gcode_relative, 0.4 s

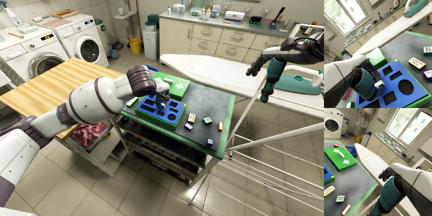R 606 -282 277, 0 0 -100, 100 0 0, 119, tips 21 -14 152, 30 130 154, 6 130 155. L 633 75 82, 2 0 -100, -95 30 -1, 15, tips 22 -39 153, 31 -74 155, 6 -76 155. Camera 194 11 575, 64 9 -77, 14 -99 0

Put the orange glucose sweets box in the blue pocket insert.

T2 G91 G1 X-0.2 Y0.2 Z11.2 A0.0 B0.0 C0.0 S23.4
T2 M100 (thumb) -0.1 0.3 -0.2
T2 M100 (index) -1.0 -1.4 0.0
T2 M100 (middle) 0.0 -1.5 0.0
